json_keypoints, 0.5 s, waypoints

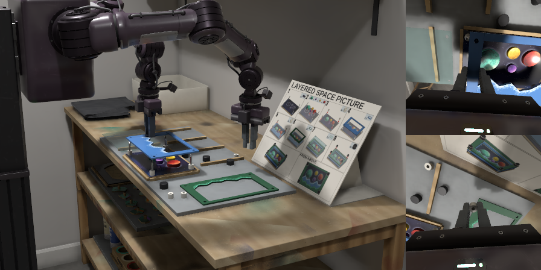R 594 -133 101, 0 0 -100, 47 -88 0, 15. L 368 137 96, 0 0 -100, 0 -100 0, 23. Base. Camera -229 -1536 609, 41 87 -28, 90 -43 0
{"right": {"points": [593.7, -132.9, 220.8, 585.4, -117.3, 100.9, 601.8, -147.8, 100.8]}, "left": {"points": [367.7, 136.2, 216.2, 367.9, 115.0, 96.1, 367.8, 158.1, 96.3]}, "base": [0.0, 0.0, 0.000]}

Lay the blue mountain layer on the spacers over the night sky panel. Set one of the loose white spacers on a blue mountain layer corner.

{"right": {"points": [593.0, -132.0, 220.6, 588.4, -122.8, 100.6, 597.9, -140.6, 100.6]}, "left": {"points": [368.9, 154.4, 209.9, 369.0, 144.4, 89.9, 369.0, 164.4, 89.9]}, "base": [-0.2, -0.6, -0.001]}
